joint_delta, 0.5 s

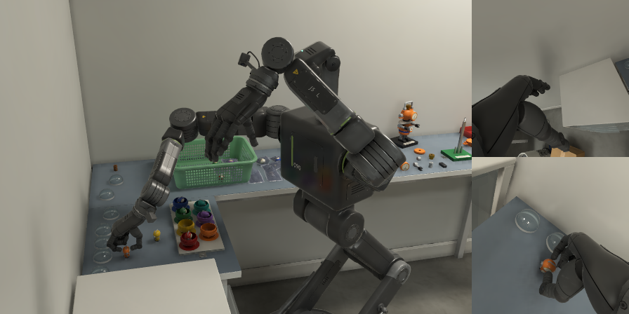R joints 92 36 -113 83 -129 58 -92, 611 -234 20, 0 0 -100, 93 -36 0, 14, tips 17 27 106, 17 67 108, 7 43 74, -10 40 66, -21 39 60. L joints 129 37 -73 81 86 -106 44, 484 199 516, 0 0 -100, -100 0 0, 96, tips 15 12 123, 21 -106 124, 4 -106 125, -13 -107 122, -28 -104 102. Torso joints 272. Base. Camera 1013 1034 952, -49 -76 -42, -84 54 0

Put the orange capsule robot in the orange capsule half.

R500500500500500500500495t500503500i501495499m500500500r500500500l500500499 B500500500
